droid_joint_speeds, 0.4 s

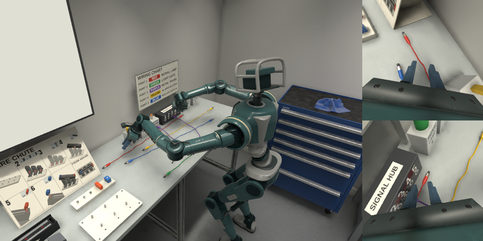R joints 101 -4 -110 56 -104 93 113, 609 -56 943, 36 -49 -79, -81 -59 0, 27. L joints 78 56 -69 76 -133 82 66, 609 500 945, 41 45 -80, 75 -66 1, 32. Torso joints 330. Base. Camera -317 1163 1774, 51 -69 -52, -80 -60 0

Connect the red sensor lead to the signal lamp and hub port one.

[-0.15, -0.25, -0.02, -0.61, 0.08, 0.21, 0.13, 0.76, 0.05, -0.13, 0.02, -0.76, -0.08, -0.12, -0.07, 0.71, 0.000, 0.000, 0.000, 0.000]
